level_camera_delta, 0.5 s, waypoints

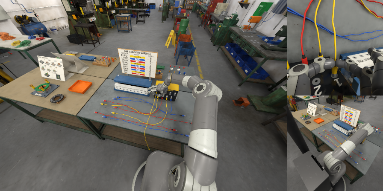R 136 778 714, -40 91 13, -88 -42 23, 0, tips 0 -13 158, 30 95 176, 0 10 161, -30 96 176. Base. Camera 890, 0 74 67, 100 0 0

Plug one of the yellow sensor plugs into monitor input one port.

R500500499500500500500t500509495i500500500m500485491r500500500
